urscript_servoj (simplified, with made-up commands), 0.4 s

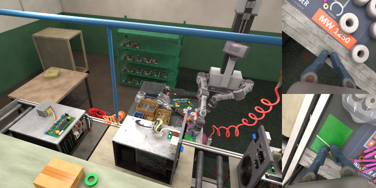R joints 90 -10 -15 34 -5 -47 60, 574 -202 15, 18 -18 -97, -71 -71 0, 7. L joints 99 -20 60 102 41 19 -37, 240 -135 19, 18 -38 -91, -91 -42 0, 5. Torso joints 416. Base. Camera 1785 -324 1323, -77 -24 -59, -31 95 1
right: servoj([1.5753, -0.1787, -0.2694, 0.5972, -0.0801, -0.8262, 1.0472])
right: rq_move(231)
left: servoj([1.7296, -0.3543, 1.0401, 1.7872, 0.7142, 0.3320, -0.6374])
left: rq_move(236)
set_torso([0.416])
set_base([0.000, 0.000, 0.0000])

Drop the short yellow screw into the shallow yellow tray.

right: servoj([1.6469, -0.1849, -0.2607, 0.6792, -0.1012, -0.8130, 1.0425])
right: rq_move(238)
left: servoj([1.7590, -0.3238, 1.1757, 1.8158, 0.8723, 0.2802, -0.5161])
left: rq_move(253)
